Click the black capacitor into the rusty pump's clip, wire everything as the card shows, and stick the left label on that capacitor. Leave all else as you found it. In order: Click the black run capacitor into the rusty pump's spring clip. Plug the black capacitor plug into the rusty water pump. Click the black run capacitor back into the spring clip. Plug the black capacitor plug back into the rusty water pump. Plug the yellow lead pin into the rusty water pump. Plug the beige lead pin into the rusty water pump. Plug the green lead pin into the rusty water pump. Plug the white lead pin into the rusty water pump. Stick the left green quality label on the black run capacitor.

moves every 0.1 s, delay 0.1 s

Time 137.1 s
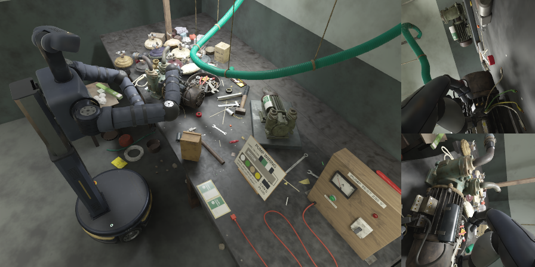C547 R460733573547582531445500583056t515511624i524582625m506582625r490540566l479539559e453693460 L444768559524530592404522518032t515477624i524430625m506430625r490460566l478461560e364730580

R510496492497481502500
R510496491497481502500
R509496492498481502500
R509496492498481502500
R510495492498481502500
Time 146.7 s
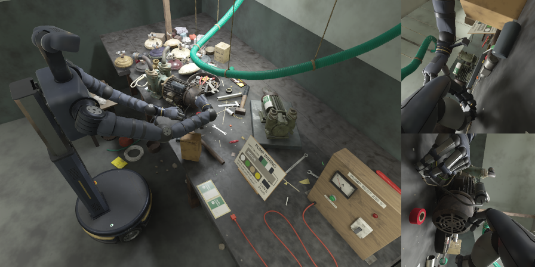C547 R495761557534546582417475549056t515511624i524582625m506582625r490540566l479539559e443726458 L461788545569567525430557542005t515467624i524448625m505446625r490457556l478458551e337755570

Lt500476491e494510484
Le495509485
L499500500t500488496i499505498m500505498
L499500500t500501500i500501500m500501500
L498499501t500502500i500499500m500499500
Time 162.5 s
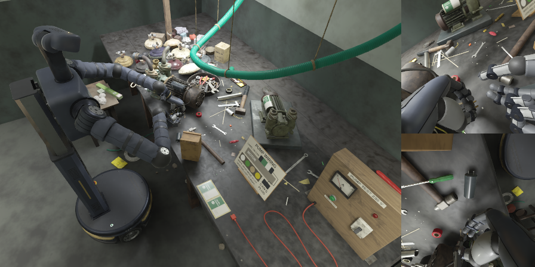C547 R458765529553529580466593488026t515526625i524567625m506567625r490540566l479538558e446719418 L453778545500598479401496483016t515468624i522437625m506438626r490457556l478459551e358724590

R516487506502505518500
R514492510504507517500
R513493510504507516500
R512494509504507516500 L499498501505502499500
R513493509504508517500 L497496503511504497500
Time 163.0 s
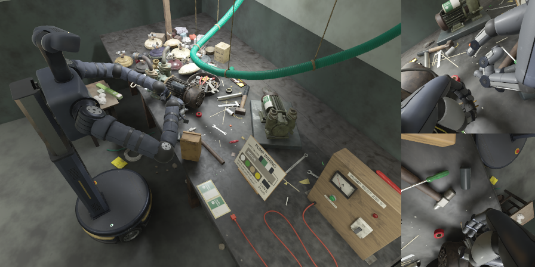C547 R466759532549543576437578497026t515526625i524567625m506567625r490540566l478539559e448716422 L453778545500598480401497483016t516468624i523437625m507438626r490457556l478459551e358724590

R513494509504508517500 L497495504515505496500
R512494510504507516500 L496495504517506496500
R512494510504507516500 L496495504517506496500
R513494509504508516500 L496494505517506496500
R513494509504508516500 L496494505517506496500
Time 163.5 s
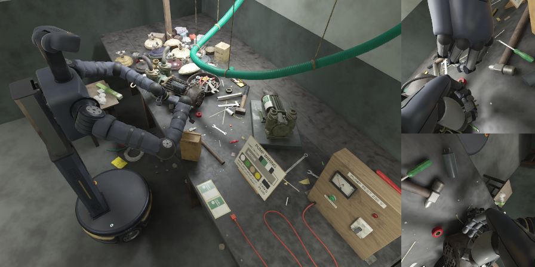C547 R472757538545552572416553513026t515526625i524567625m506567625r490540566l478539559e449718428 L451775549507599509400507495015t517468624i522437625m507439625r490457556l478459551e359721591

R512494509504507516500 L496495504517506497500
R512494509504507517500 L496495505517506497500t501466484i499518493
R513494509504508517500 L497495505517506496500
R513495509504508516500 L496495505517506496500e503493501
R512495509504507516500 L496494504517506496500e504492501
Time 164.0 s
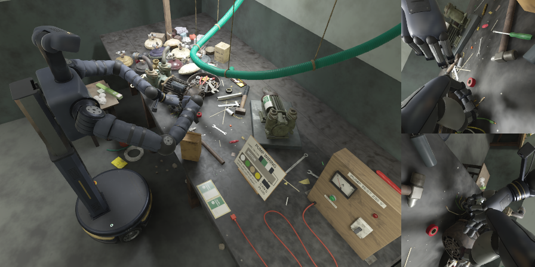C547 R479754543537561571407523529026t515526625i524567625m506567625r490540566l478539559e449719435 L450772553516591539401513509015t518469624i524437625m507440625r490457556l478459551e360719592

R514497510505507515500 L497492505518506496500
R516500511507508514500 L497492505517506496500
R518506514510508512500 L497492506517506497500
R519512516513508509500 L497492506517506497500
R519515516514508506500 L497492506517506496500t499465484i497516494
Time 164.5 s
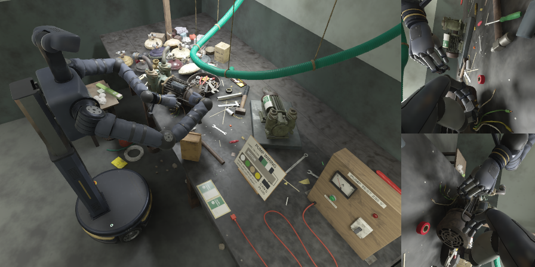C547 R488754549530559575410492543026t515526625i524567625m506567625r490540566l478539559e446724447 L448767557527573563404514525015t519469624i524437625m507440625r490457556l478459551e361716593

R517514514513507504500 L497493506517506496500
R514512512511506504500 L497493506517506497500
R510509509508505503500 L497493506518506497500e502492502
R506505505504503501500 L497493506517506496500e502492502
L498493506516506496500
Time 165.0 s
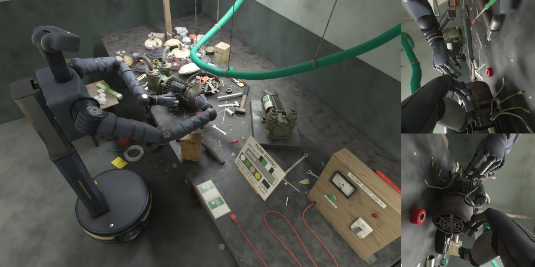C547 R496760556535546582416476549026t515526625i524567625m506567625r490540566l478539559e442728458 L447763561540547579409510540016t518469624i524437625m507440625r490457556l478459551e361713594

L498495507514505497500t498465484
R500499500500500500500 L499497508511504498500
L500498508509503498500
L501499508508503498500
L501500509508503499500
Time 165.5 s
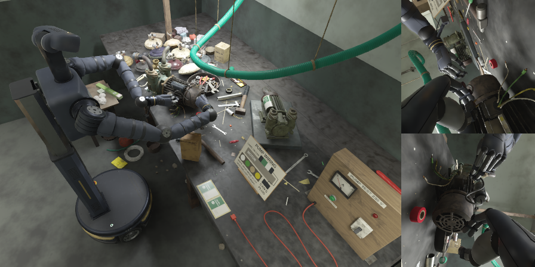C547 R496760557535546582416476549026t515526625i524567625m506567625r490540566l478539559e442728458 L447760565548526583413505549016t516469624i524437625m507439625r490457556l478459551e360711595

L501500509508503499500
L501500509508503498500
L501500509507503498500
L501499506505502499500
hold
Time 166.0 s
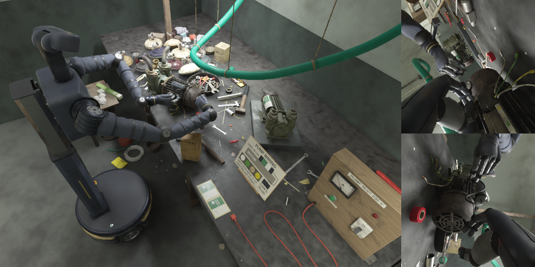C547 R496760557535546582416476549026t515526625i524567625m506567625r490540566l478539559e442728458 L448760570553513584416500554016t515469624i524438625m507439625r490457556l478459551e359710597

hold
L500502500504503497500
L500504501508506495500e500502499
L500505502510507494500m498521488e500501500
L500504501510507494500
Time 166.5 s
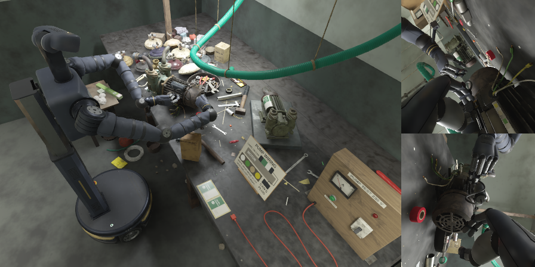C547 R496760557535546582416476549026t515526625i524567625m506567625r490540566l478539559e442728458 L448760571559503581419499559016t515469624i524438625m507438626r490457556l478459551e359711597

L500503500506505497500
L500500500
Li497514495m504519490
hold
hold
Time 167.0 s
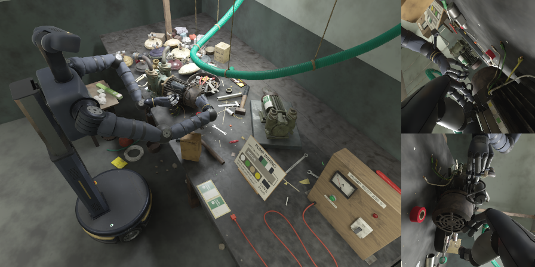C547 R496760557535546582416476549026t515526625i524567625m506567625r490540566l478539559e442728458 L448761571563495577422497563014t514468624i524439625m501440625r490457556l478459551e358711597

hold
hold
hold
Lt502467485m504520489
hold
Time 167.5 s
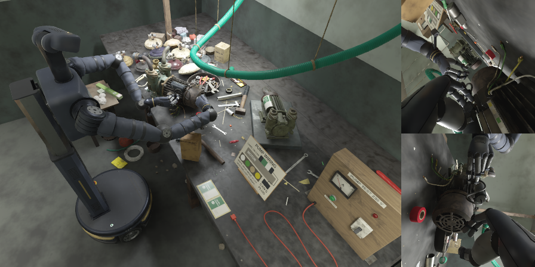C547 R496760557535546582416476549026t515526625i524567625m506567625r490540566l478539559e442728458 L448761571563495577422497563014t514468624i524438625m501439625r490457556l478459551e358711597

hold
hold
hold
hold
Lt503465484m495520489
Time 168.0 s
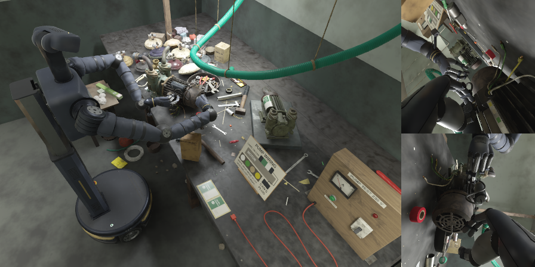C547 R496760557535546582416476549026t515526625i524567625m506567625r490540566l478539559e442728458 L448761571563495578422497563015t514469624i524440625m510439625r490457556l478459551e358711597

hold
hold
hold
hold
hold
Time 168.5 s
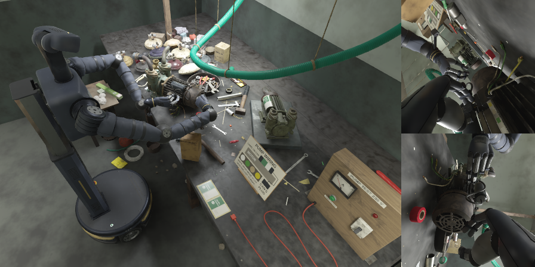C547 R496760557535546582416476549026t515526625i524567625m506567625r490540566l478539559e442728458 L448761571563495578422497563015t513469624i524440625m507439625r490457556l478459551e358711597

Lt505465484m498521488
hold
hold
hold
Lm504516492
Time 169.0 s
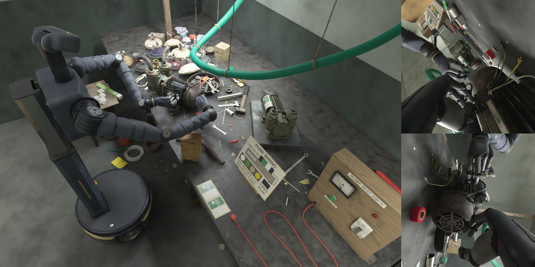C547 R496760557535546582416476549026t515526625i524567625m506567625r490540566l478539559e442728458 L448761571563495577422497563013t515469624i523439625m501442623r490457556l478459551e358711597

hold
hold
hold
Lt503466484m504518490
hold
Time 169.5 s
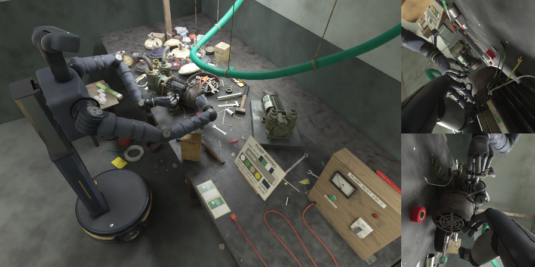C547 R496760557535546582416476549026t515526625i524567625m506567625r490540566l478539559e442728458 L448761571563495577422497563014t516469624i523439625m501441625r490457556l478459551e358711597

hold
hold
Lt500465484m497519489
hold
hold
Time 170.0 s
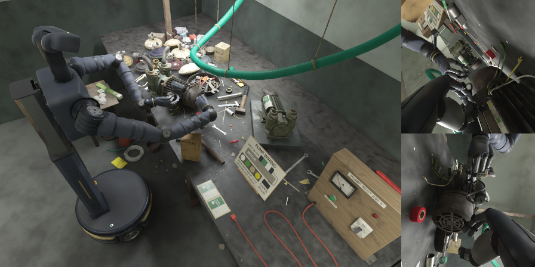C547 R496760557535546582416476549026t515526625i524567625m506567625r490540566l478539559e442728458 L448761571563495578422497563015t517469624i525439625m509440625r490457556l478459551e358711597

hold
hold
hold
hold
hold
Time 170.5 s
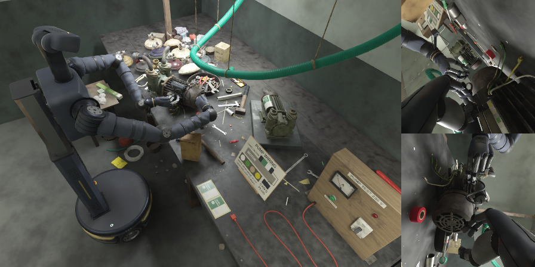C547 R496760557535546582416476549026t515526625i524567625m506567625r490540566l478539559e442728458 L448761571563495578422497563015t517469624i525439625m509439625r490457556l478459551e358711597

hold
hold
hold
hold
hold
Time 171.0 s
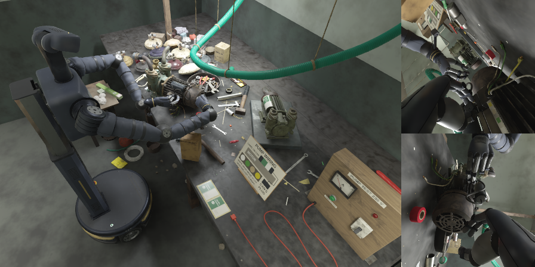C547 R496760557535546582416476549026t515526625i524567625m506567625r490540566l478539559e442728458 L448761571563495578422497563015t516469624i525439625m509439625r490457556l478459551e358711597

hold
hold
hold
hold
Lt502466484i497513495m496521488
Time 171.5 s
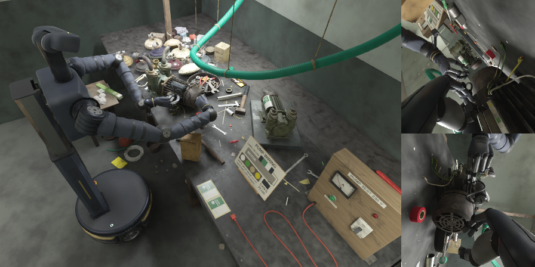C547 R496760557535546582416476549026t515526625i524567625m506567625r490540566l478539559e442728458 L448761571563495578422497563015t516469624i525439625m509439625r490457556l478459551e358711597

hold
hold
hold
Lt504466485m504519490
hold
